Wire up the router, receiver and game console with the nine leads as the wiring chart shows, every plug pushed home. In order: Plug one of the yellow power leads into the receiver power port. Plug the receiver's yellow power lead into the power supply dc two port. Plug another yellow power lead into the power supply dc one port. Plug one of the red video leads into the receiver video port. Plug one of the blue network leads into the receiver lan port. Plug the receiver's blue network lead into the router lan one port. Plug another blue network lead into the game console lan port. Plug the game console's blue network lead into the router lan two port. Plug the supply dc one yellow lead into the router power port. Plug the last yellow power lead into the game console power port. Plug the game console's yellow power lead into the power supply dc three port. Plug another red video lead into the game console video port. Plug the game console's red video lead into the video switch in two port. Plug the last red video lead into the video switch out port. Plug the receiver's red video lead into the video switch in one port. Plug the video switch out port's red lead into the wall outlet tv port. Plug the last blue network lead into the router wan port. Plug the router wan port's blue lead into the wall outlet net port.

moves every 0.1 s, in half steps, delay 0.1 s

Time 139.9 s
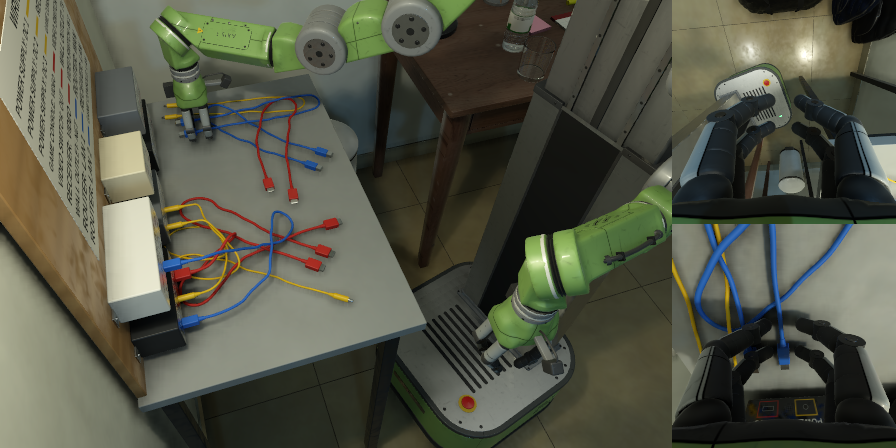C551 R423707486500600500524500403026t518479647i518521646m482521646r482479646e497637467 L569698341500600500402500480020t518518647i518482647m482482647r482518647e633647382

R504504499t500505500i500496500
Rt500505500i500496500m500495500r500505500
Rt500505500i500496500m500496500r500505500
Rt500505500i500496500m500495500r500505500
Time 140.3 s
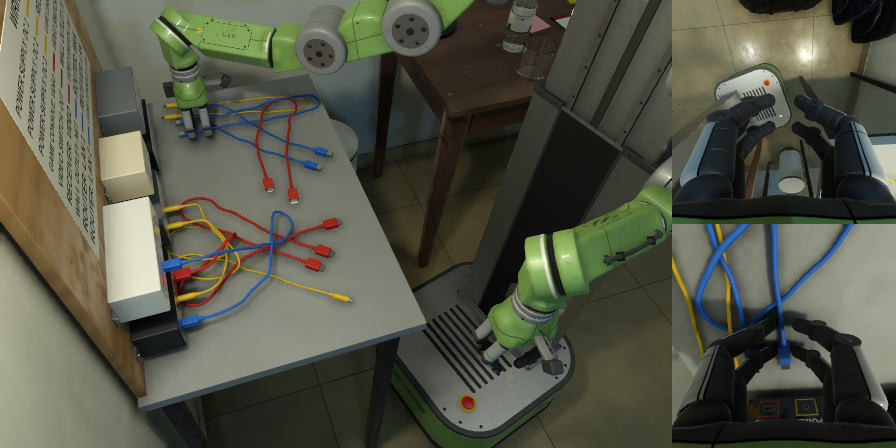C551 R422707487500600501524501403016t518484647i518516646m482516646r482484646e497637467 L568698341500600500402500480020t518518647i518482647m482482647r482518647e633647382

Rt500505500i500496500m500500501r500500499
Rt500505500i500496500m500501500r500500499
Rt500506500i500496500m500501500
Rt500506500i500496500r500499500
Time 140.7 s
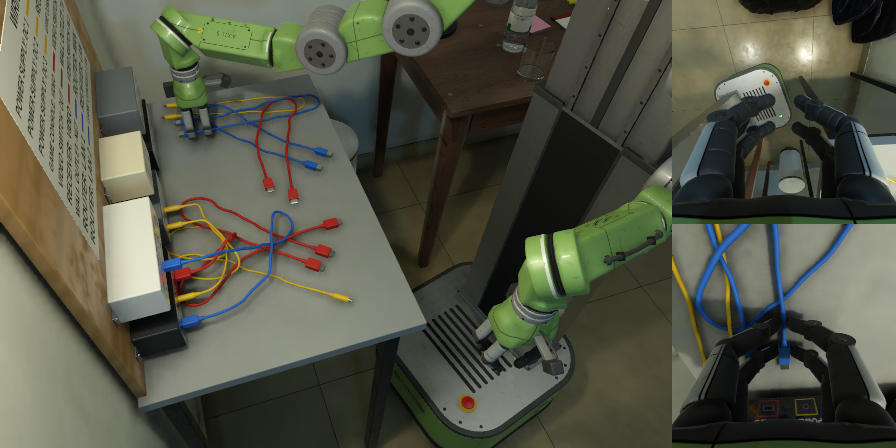C551 R423707486500600501524501403004t518491647i518511646m482515647r482485646e497637467 L569698341500600500402500480020t518518647i518482647m482482647r482518647e633647382

R505504497t500506500i500495500
Rt500507499i500494500
Ri500493499
Rt500512495i500486494m500488496r500510497
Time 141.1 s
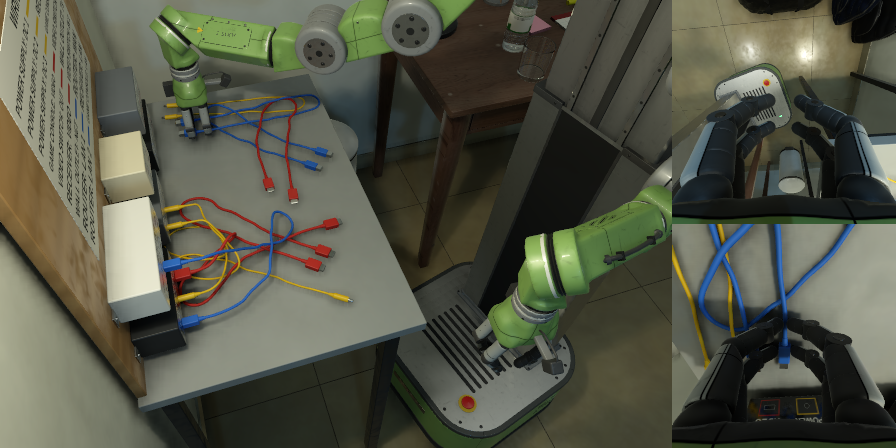C551 R422707487500600501524501403002t518493649i518511648m482515647r482484646e497637467 L569698341500600500402500480020t518518647i518482647m482482647r482518647e633647382

Rt500529482i500463476m500464480r500534481
Rt500542466i500448452m500450458r500549460
R505502497t500545460i500445442m500447450r500552452
R505494497i500445444m500448451r500551454
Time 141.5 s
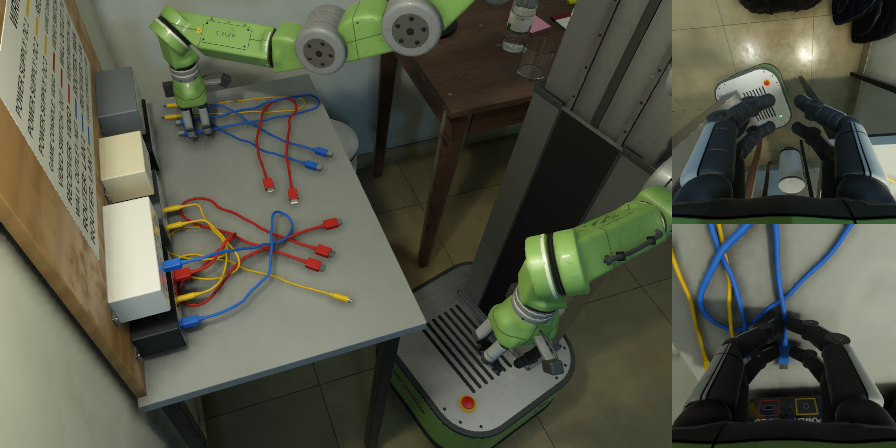C551 R422707487500600501524501403000t518494648i518510648m482512646r482488645e497637467 L569698341500600500402500480020t518518647i518482647m482482647r482518647e633647382

R504474499t500544462
R503450501t500540465i500449448
R502444499
R504454499
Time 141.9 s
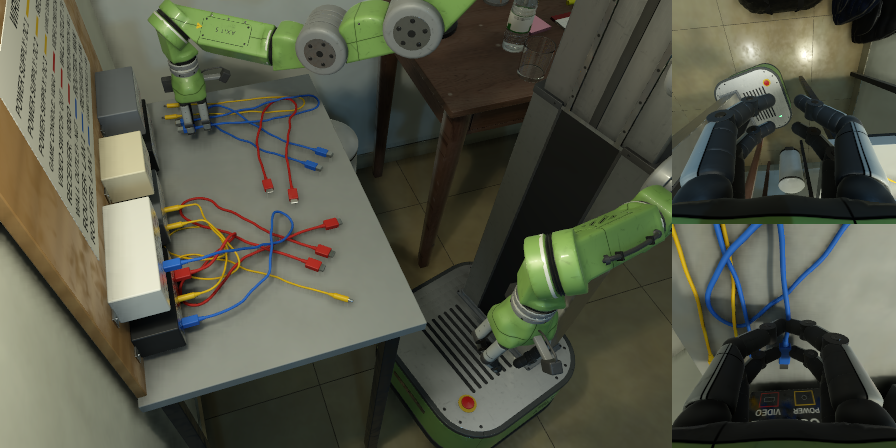C551 R423702486500600500524500403000t519498645i518506645m482512646r482489644e498637467 L568698341500600500402500480020t518518647i518482647m482482647r482518647e633647382

R502470499
R502486499
hold
hold
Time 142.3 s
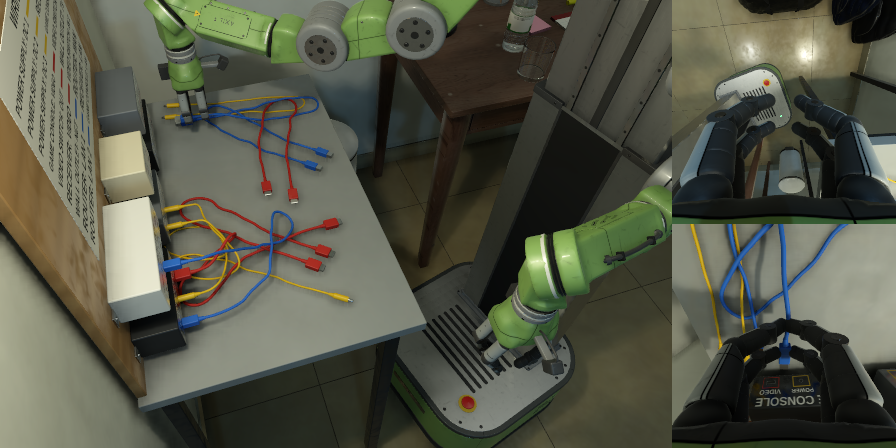C551 R423696486500600500524500403000t519498645i518506646m482512646r482489644e498635467 L568698341500600500402500480020t518518647i518482647m482482647r482518647e633647382

hold
R502494499
R503482491498498501500
R504468481497496502500
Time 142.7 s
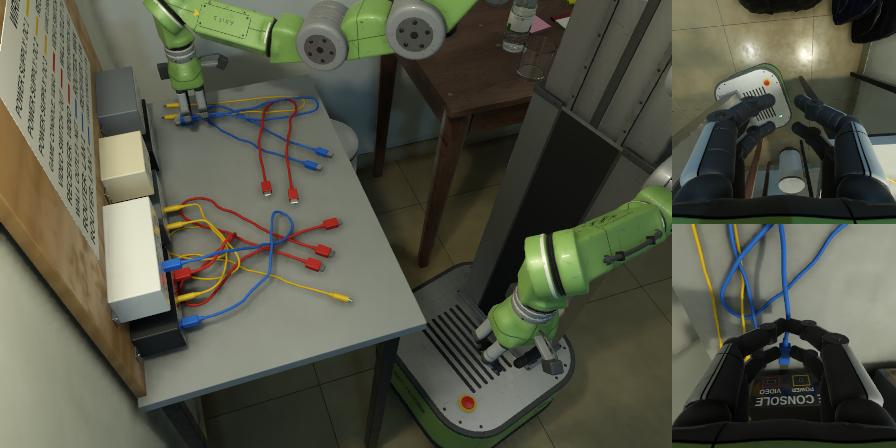C551 R423694485500600500524500403000t519498645i518507646m482512646r482489644e498635466 L568698341500600500402500480020t518518647i518482647m482482647r482518647e633647382

R506464455496490505500
R506472433496484508500
R505508427496484508500
R499542433494486506500
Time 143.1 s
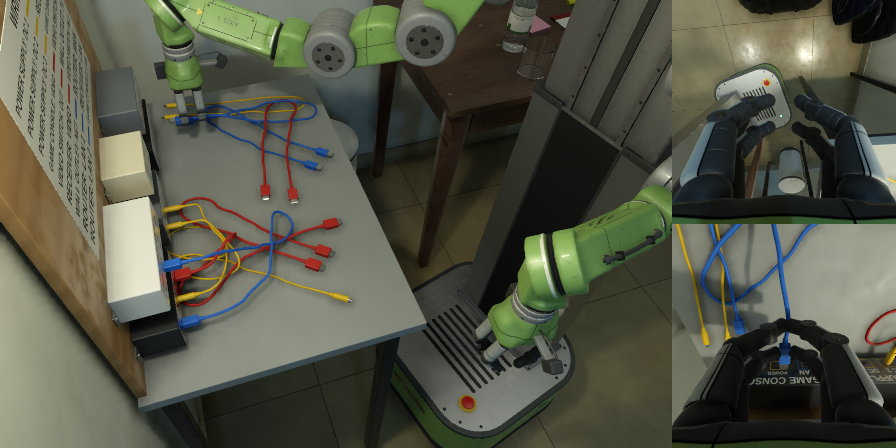C551 R423689475495600497532499405000t519498645i518507646m482512646r482489644e501636463 L569698341500600500402500480020t518518647i518482647m482482647r482518647e633647382

R487556451495492503500
R477550469498496504500
R477532484
R484514491
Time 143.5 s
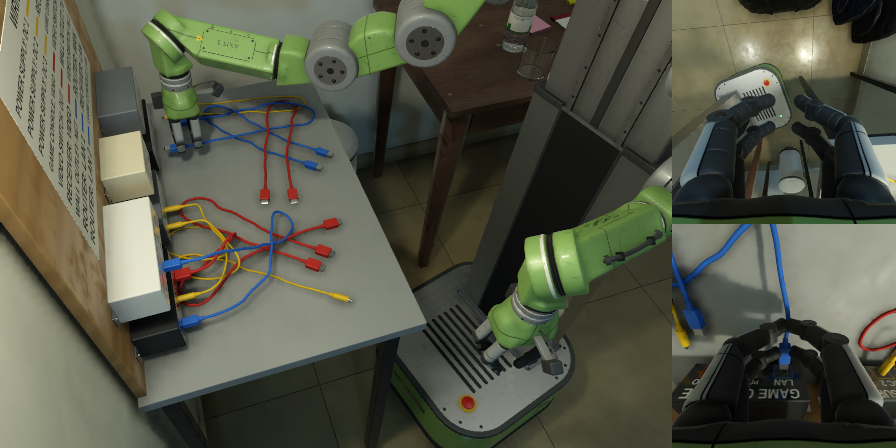C551 R420701466494600495537497407000t519498645i518507646m482512646r482489644e501640459 L568698341500600500402500480020t518518647i518482647m482482647r482518647e633647382

R493502497
hold
hold
hold
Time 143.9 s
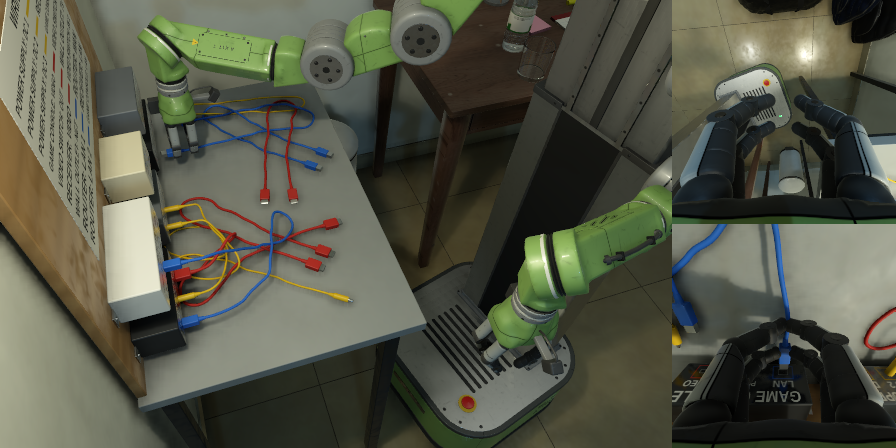C551 R418702465493600494537498407000t520498645i518507646m482512646r482489644e499640459 L569698341500600500402500480020t518518647i518482647m482482647r482518647e633647382

R500498500
R499498498
R496498498500502500500
R493496497
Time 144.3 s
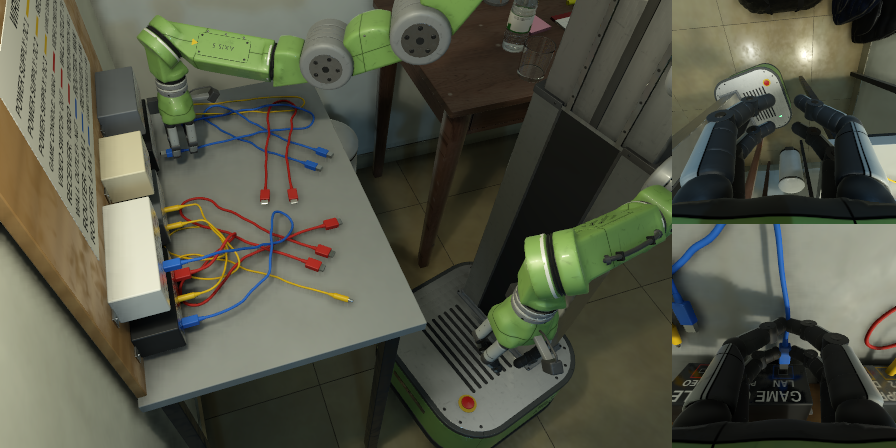C551 R417702465493600494537497407000t520498645i518507646m482512646r482489644e499639459 L568698341500600500402500480020t518518647i518482647m482482647r482518647e633647382

R489496495501502502500
R489498495
R489498495
R491496497
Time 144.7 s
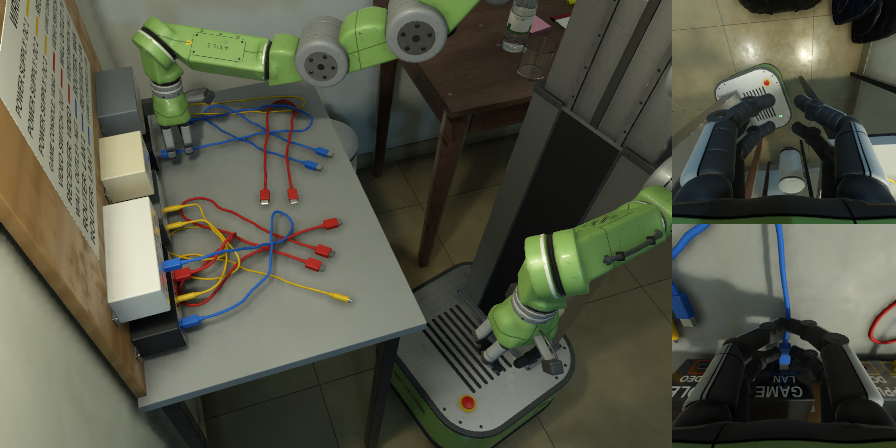C551 R415702464493600495536498407000t520498645i518507646m482512646r482489644e496637458 L568698341500600500402500480020t518518647i518482647m482482647r482518647e633647382

hold
Ri500448447
R499498498
hold
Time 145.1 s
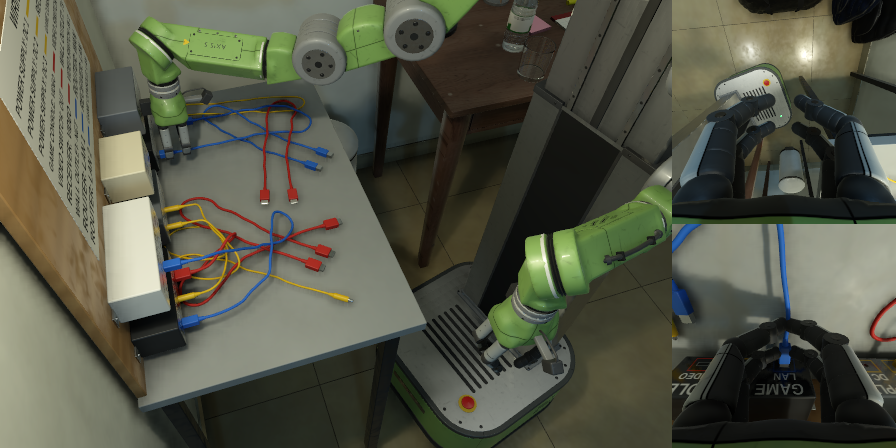C551 R414702464493600495536498407000t520498645i518507646m482512646r482489644e495637458 L569698341500600500402500480020t518518647i518482647m482482647r482518647e633647382

hold
R496496498
R491496497
R485498496
R480496492t498540466
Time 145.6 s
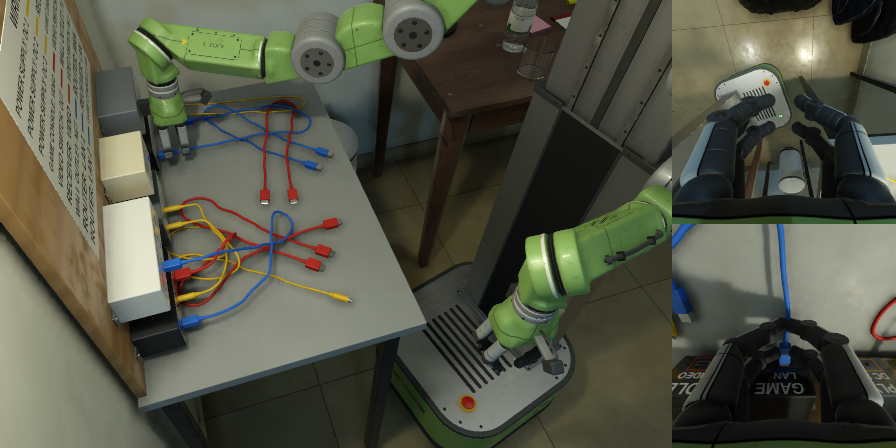C551 R413702464493600495536498407000t520498645i518507646m482513646r482489644e494635458 L569698341499600500402499480020t518518647i518482647m482482647r482518647e633647382

R480496492
R481498493
R487498494
R493498497
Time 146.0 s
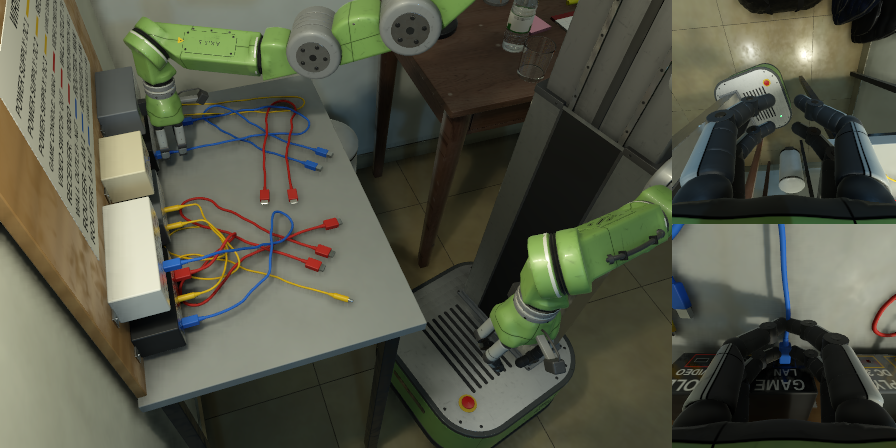C551 R412702463493600495536498407000t520498645i518507646m482513646r482489644e492634458 L569698341499600500402499480020t518518647i518482647m482482647r482518647e633647382

R496500498
R499500498
hold
hold
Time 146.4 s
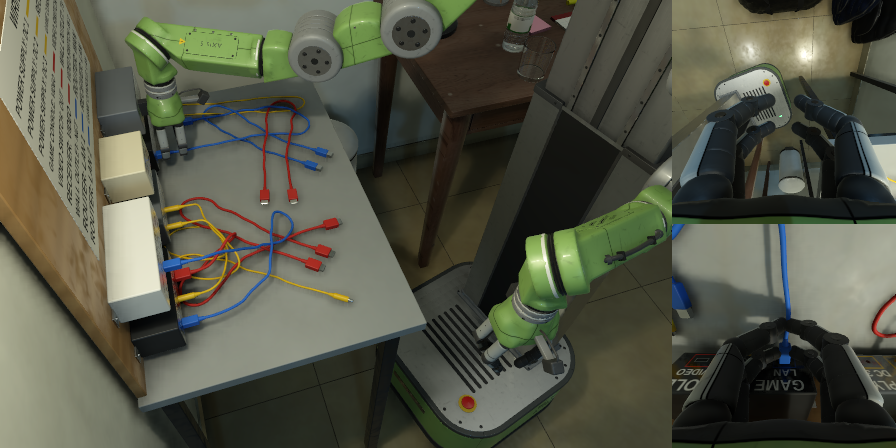C551 R412702463493600495536498407000t520498645i518507646m482513646r482489644e493635458 L569698341499600500402500480020t518518647i518482647m482482647r482518647e633647382

R495498496
R489498495
R483498492
R477498491
R476498492
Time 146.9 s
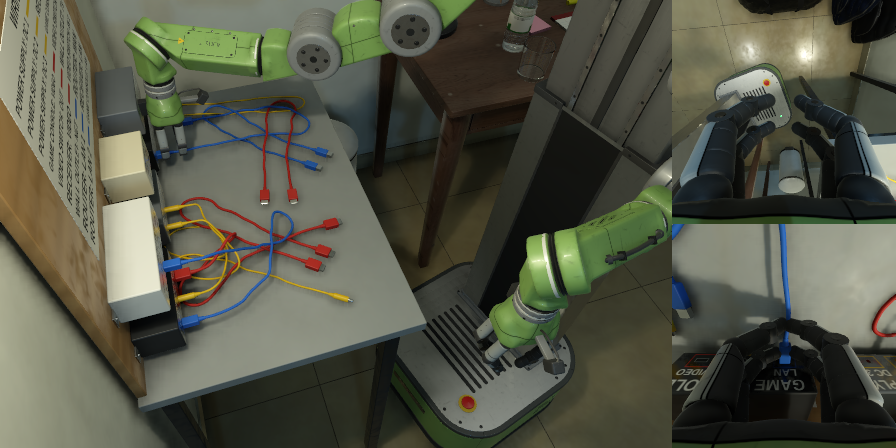C551 R412702463493600495536498407000t520498645i518507646m482513646r482489644e492633458 L569698341499600500402499480020t518518647i518482647m482482647r482518647e633647382

R476498492r500549455
R482498495
R491498497
R496500498
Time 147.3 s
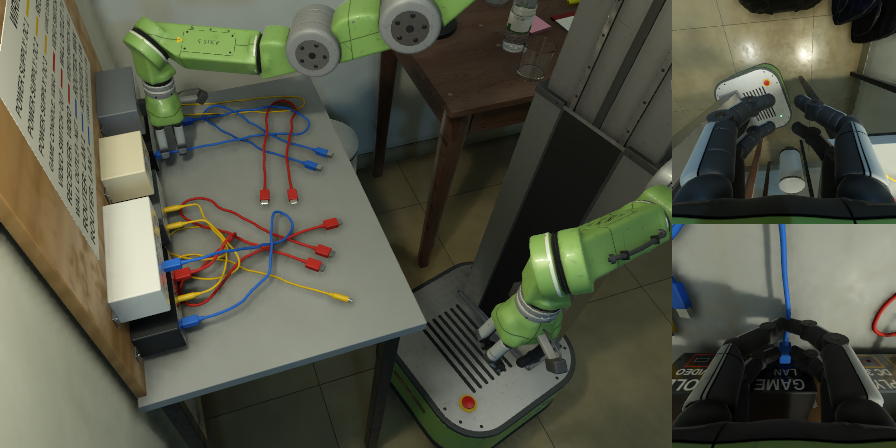C551 R412702463493600495536498407000t520498645i518507646m482513646r482489644e492634458 L569698341499600500402499480020t518518647i518482647m482482647r482518647e633647382

R498500497
R498500497
hold
hold
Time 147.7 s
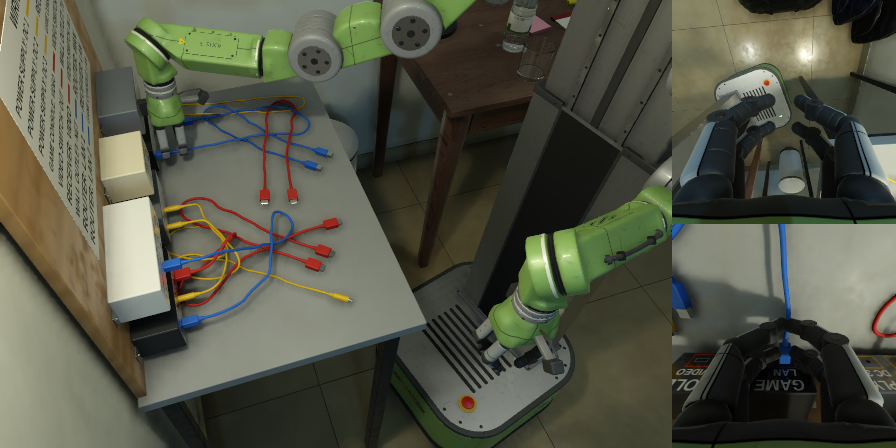C551 R412702463493600495536498407000t520498645i518507646m482513646r482489644e493635458 L569698341499600500402499480020t518518647i518482647m482482647r482518647e633647382

Rt498536471i500451454m500450458r500547462
Rt499518487i500469479m500467480r500530483
Rt499493499i500500497m500495497r500503499
Rt499483501i500512501m500507501r500492502
Rt497483502i500515501m500507501r500491502
Ri500513501m500507501r500492502
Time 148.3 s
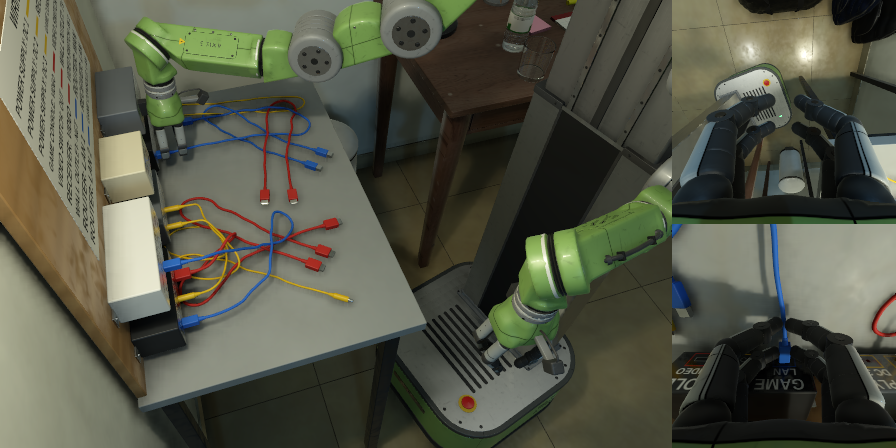C551 R412702463492600495536498407005t520489645i518511645m482514646r482486645e493635458 L569698341499600500402500480020t518518647i518482647m482482647r482518647e633647382

Rt499497500i500505500m500503500r500496500
Rt500501500i500500501r500499500
R506492501i500498500m500499500r500501500
R506484501
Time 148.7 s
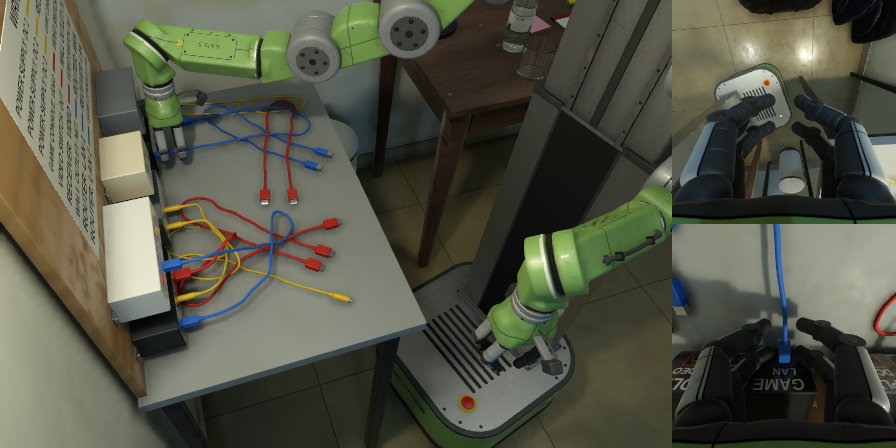C551 R412702463492600495536498407025t518480647i518521647m482520646r482479647e493635458 L568698341500600500402500480020t518518647i518482647m482482647r482518647e633647382

R515476504r500501500
R530468509
R539464522502502499500
R540468543502502496500
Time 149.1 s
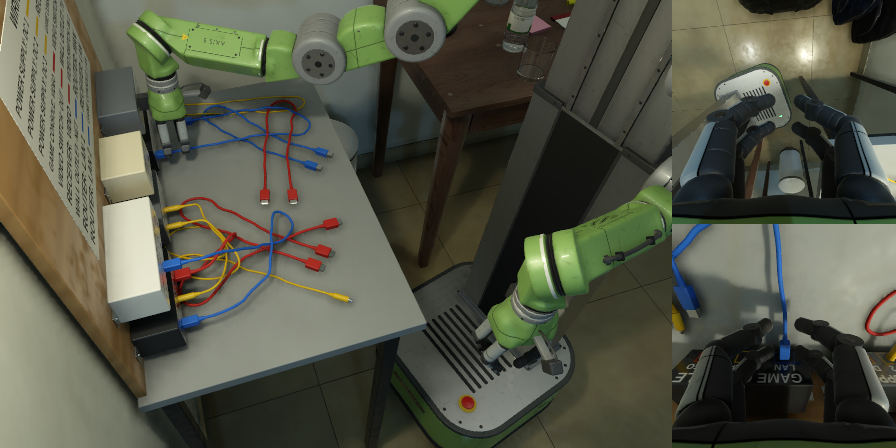C551 R415698464492600495536498407023t519480647i518520646m482519647r482480647e497637458 L568698341500600500402500480020t518518647i518482647m482482647r482518647e633647382

R529478569503502493500
R510490594504504492500
R495502602504506492500
R492512599504504492500
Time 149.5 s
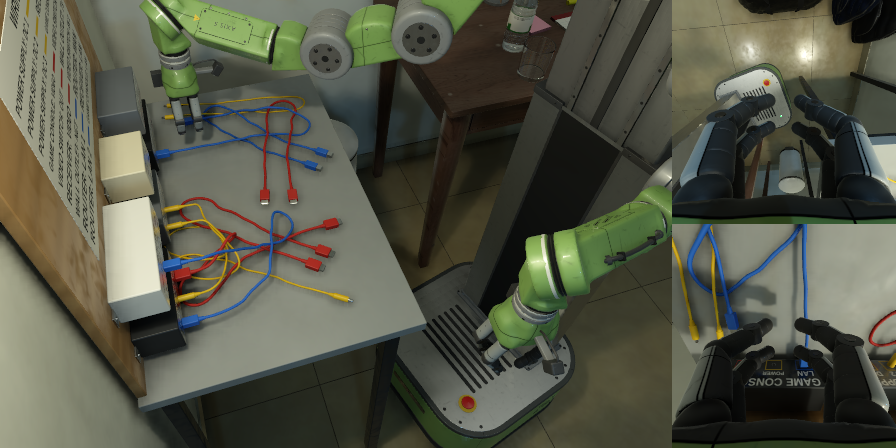C551 R420693479496600497534499406023t519480647i518520646m482519647r482480647e498636464 L569698341499600500402500480020t518518647i518482647m482482647r482518647e633647382

R493518579504502495500
R495520551503502498500
R501514523
R503504508
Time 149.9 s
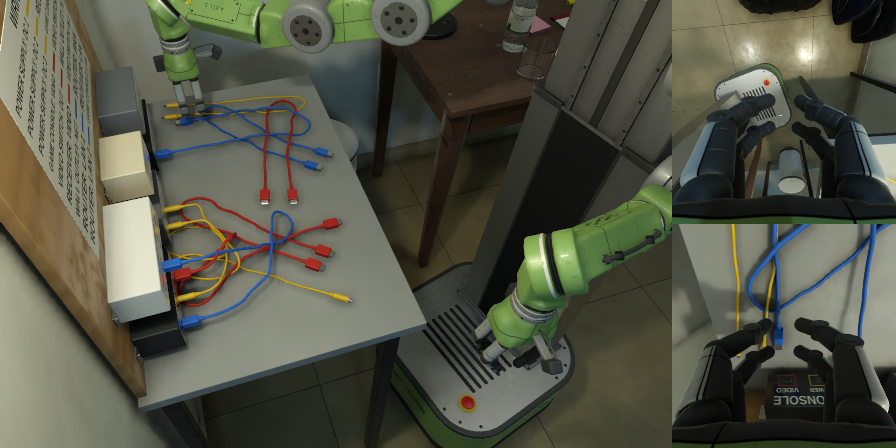C551 R418697496500600499532499405023t519480647i518520646m482519647r482480647e492629472 L568698341500600500402500480020t518518647i518482647m482482647r482518647e633647382

hold
hold
R502498499500500500500
hold
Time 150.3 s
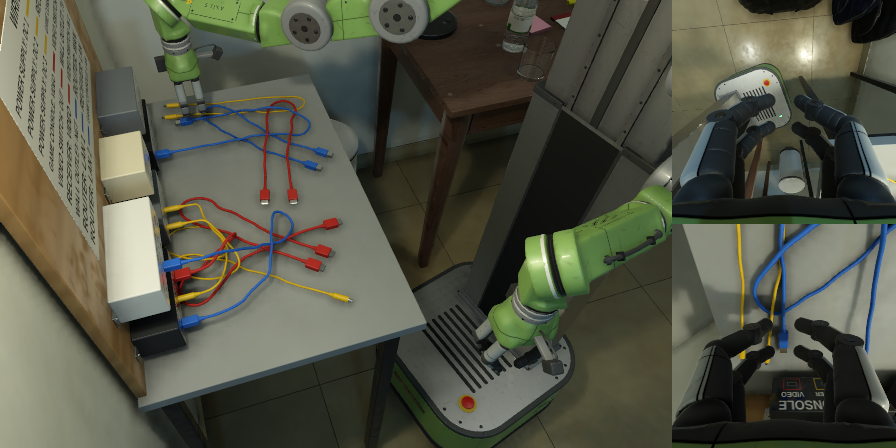C551 R418698497500600500531500405023t519480647i518520646m482519647r482480647e492629473 L569698341500600500402500480020t518518647i518482647m482482647r482518647e633647382

hold
R498504497500506500500
R490514492500512500500
R483524489500518500500
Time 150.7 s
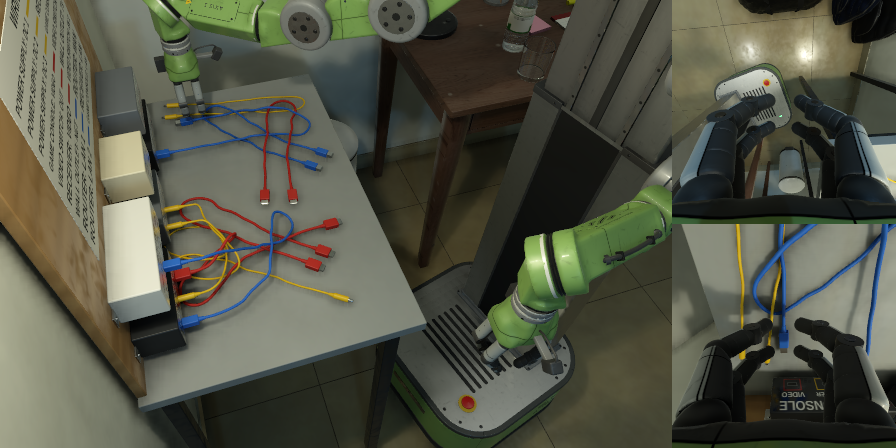C551 R418699497500600500530500405023t519480647i518520646m482519647r482480647e491628473 L568698341500600500402500480020t518518647i518482647m482482647r482518647e633647382

R482532491501520502500
R488532493501514502500
R498526497
R504516499
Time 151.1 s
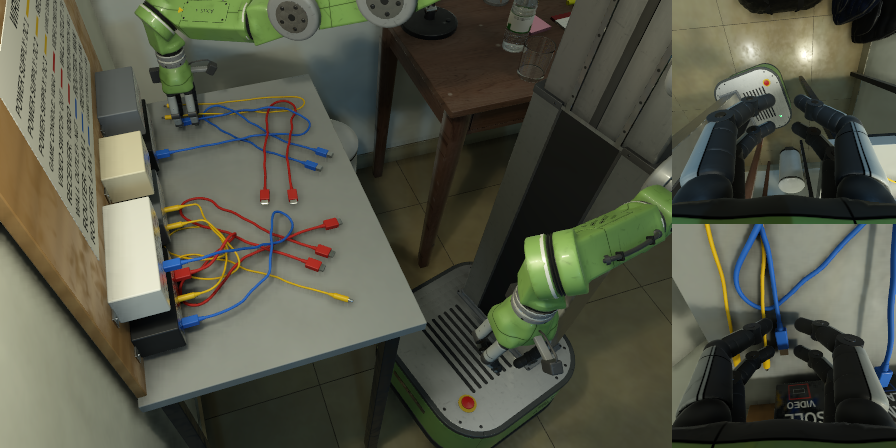C551 R414705495501600500518500402023t519480647i518520646m482519647r482480647e486622473 L568698341500600500402500480020t518518647i518482647m482482647r482518647e633647382

R510508501
R519506504
R527506508
R529506507
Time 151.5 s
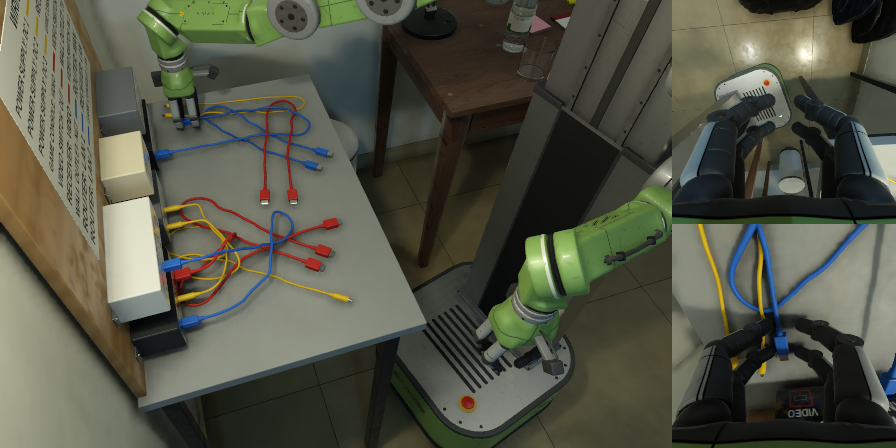C551 R415707495500600501518501402023t518481646i518520646m482519647r482481646e487624473 L569698341500600500402500480020t518518647i518482647m482482647r482518647e633647382

R525504505497502499500
R518504502
hold
Rt500498501
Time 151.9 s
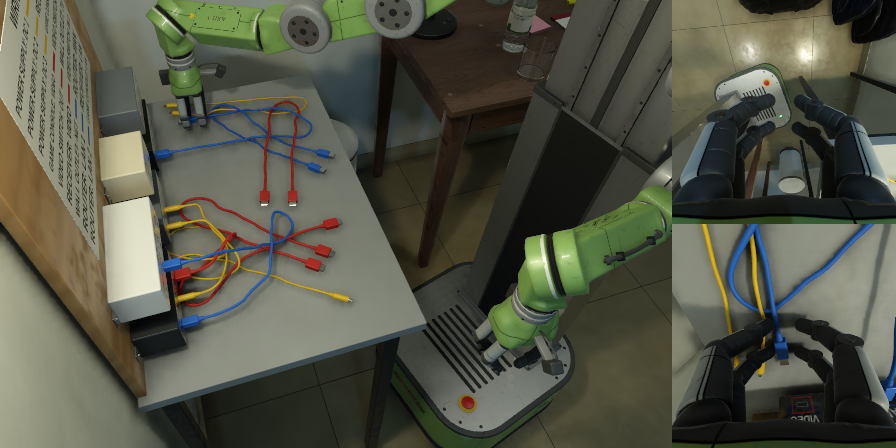C551 R419707496500600500517500401022t518482646i518520646m482519647r482481646e491630473 L569698341500600500402500480020t518518647i518482647m482482647r482518647e633647382

hold
Rt501497501
R510504501
R514502503
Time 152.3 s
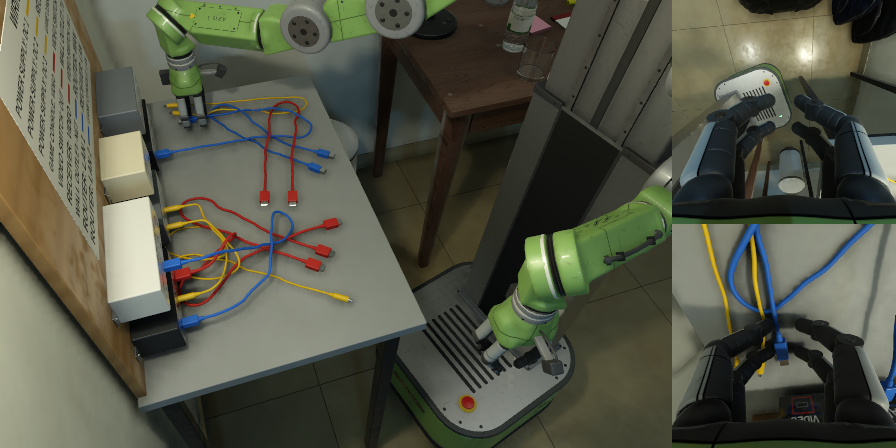C551 R419707496500600500517500401022t518482646i518520646m482519647r482481646e491630473 L568698341500600500402500480020t518518647i518482647m482482647r482518647e633647382

R515502504
R514502503
hold
Rt501497501
